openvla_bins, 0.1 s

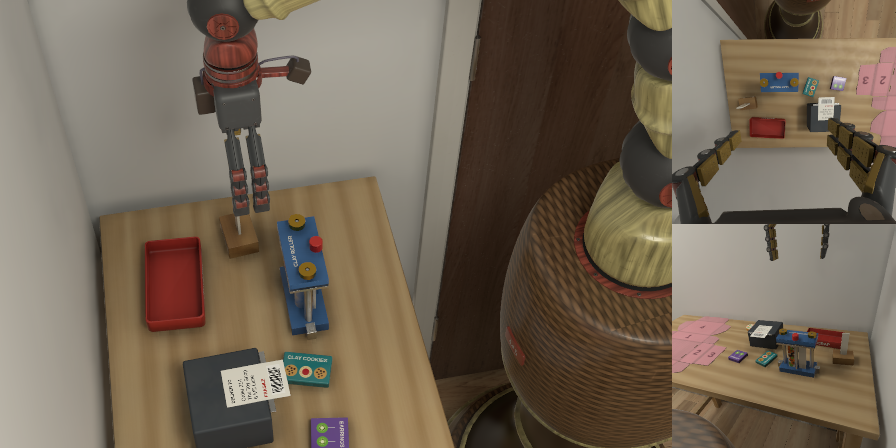R -123 -71 1350, 0 62 78, 22 76 -61, 128. Camera 1359, 0 -62 -78

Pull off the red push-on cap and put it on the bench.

135 133 139 128 149 154 170
